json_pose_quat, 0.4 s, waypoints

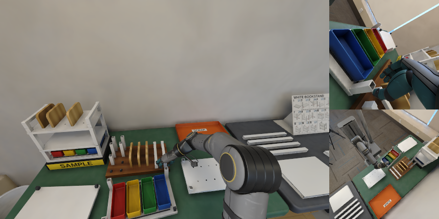R 460 93 847, 24 13 -96, -13 99 10, 27, tips 12 19 105, 17 60 106, 3 59 105. Base. Camera 29 148 1439, 85 -10 -52, -12 -99 0
{"arm": {"position": [0.460, 0.093, 0.847], "rotation": [0.126, -0.060, 0.989, 0.058], "gripper": 0.027, "thumb": [0.012, 0.019, 0.105], "index": [0.017, 0.060, 0.106], "middle": [0.003, 0.059, 0.105]}, "base": [0.000, 0.000, 0.000]}

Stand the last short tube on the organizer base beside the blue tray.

{"arm": {"position": [0.496, 0.142, 0.883], "rotation": [0.082, -0.041, 0.995, 0.037], "gripper": 0.028, "thumb": [0.012, 0.020, 0.105], "index": [0.017, 0.060, 0.105], "middle": [0.004, 0.059, 0.105]}}
